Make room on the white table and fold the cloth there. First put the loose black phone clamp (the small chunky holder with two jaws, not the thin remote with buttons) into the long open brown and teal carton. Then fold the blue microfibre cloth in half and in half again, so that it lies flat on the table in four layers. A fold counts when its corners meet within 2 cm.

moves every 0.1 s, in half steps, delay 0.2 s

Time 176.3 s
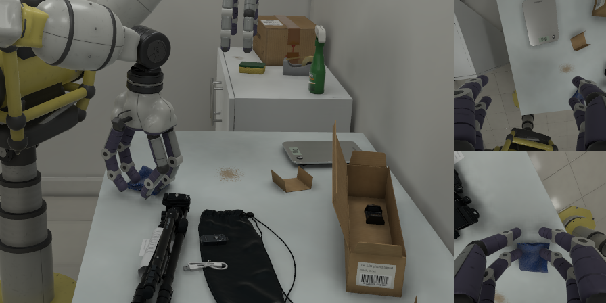C520 R452669659495600503411494545041t529467735i529533735m471536735r471466734e361560592 L511597757500600500491500400202t529617735i529383735m471383735r471617735e473535866

R492478502496500495500t500505500i500495500m500495500r500504500
R490478501t500503499i500496499m500495498r500504499
R488484501t500509497i500488496m500487496r500513496
R488490501t500504500i500497500m500496500r500504500
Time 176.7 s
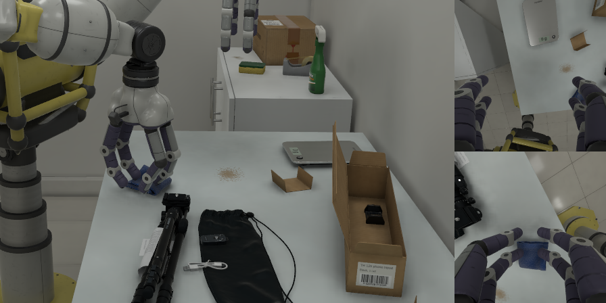C520 R451665659499600500411499545032t529471734i529528734m471530735r471471734e357558592 L511597757500600500491500400202t529617735i529383735m471383735r471617735e473535866

R488494501i500499502m500499502r500501502
R488496501t500500502i500500502m500500502r500499502
R490498503t500503501i500497501m500497501r500503501
R492500502t500504500i500495500m500495500r500505500
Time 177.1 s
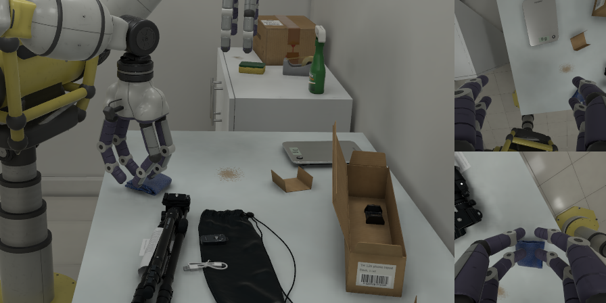C520 R449663660499600500411499545023t529476734i529524734m471525734r471476734e355557591 L511597757500600500491500400202t529617735i529383735m471383735r471617735e473535866

R494500500t500502499i500497499m500497499r500502499
Rt500508497i500488496m500488496r500511496
Rt500502500i500496499m500496499r500504499
Rt500506498i500491497m500491497r500510497
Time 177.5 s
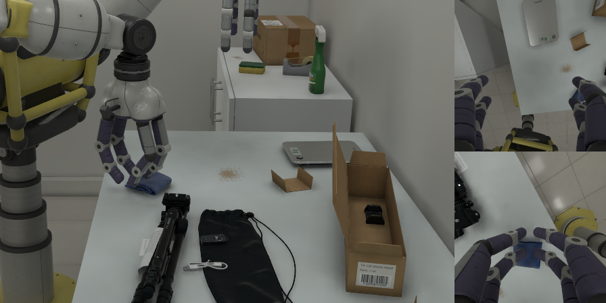C520 R447663660499600500411499545014t529480734i529519734m471520734r471480734e354557591 L511597757500600500491500400202t529617735i529383735m471383735r471617735e473535866

Rt500496502i500505502m500505502r500495502
Rt500497501i500506502
Rt500497502
R500498500t500493501i500509501m500509501r500491501
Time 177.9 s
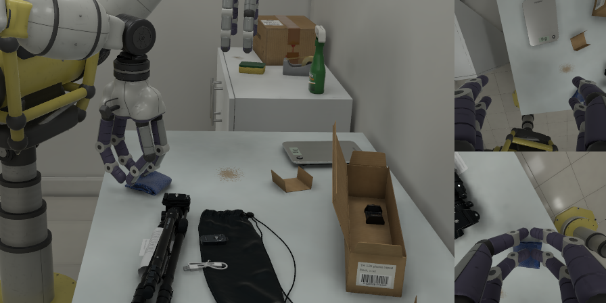C520 R447663660499600500411499545003t529484733i529512732m471513732r471487732e354557591 L511597757500600500491500400202t529617735i529383735m471383735r471617735e473535866

R500484500t500482501i500519501m500519501r500481501
R501466502t500473500i500529500m500529500r500471500
R501446502t500474500i500527500m500527500r500474500e488480510
R501438504m500517500r500483500e489476513
